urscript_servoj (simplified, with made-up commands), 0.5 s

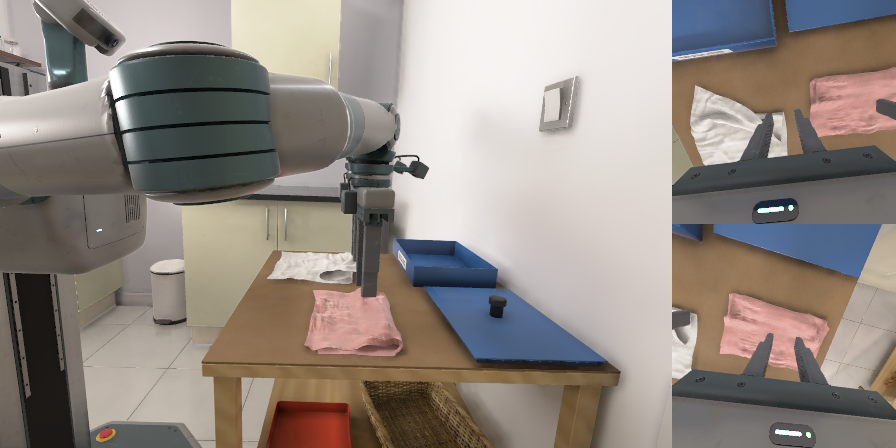R joints 95 31 -86 98 -85 95 -118, 618 -133 74, 1 0 -100, 11 -99 0, 40. L joints 112 20 -111 94 109 -76 68, 619 65 75, 1 0 -100, 0 -100 0, 40. Torso joints 549. Base. Camera 552 -689 278, 2 98 -18, 100 -1 4
right: servoj([1.6599, 0.5345, -1.5075, 1.7087, -1.4896, 1.6648, -2.0679])
right: rq_move(175)
left: servoj([1.9471, 0.3552, -1.9343, 1.6446, 1.9038, -1.3238, 1.1828])
left: rq_move(175)
set_torso([0.549])
set_base([0.000, 0.000, 0.0000])

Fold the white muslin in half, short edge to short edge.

right: servoj([1.6593, 0.3106, -1.4926, 1.7112, -1.4753, 1.6564, -2.0334])
right: rq_move(167)
left: servoj([2.0090, 0.6608, -1.9806, 1.8927, 1.8508, -1.3470, 1.1271])
left: rq_move(167)
set_base([0.000, 0.000, -0.0002])
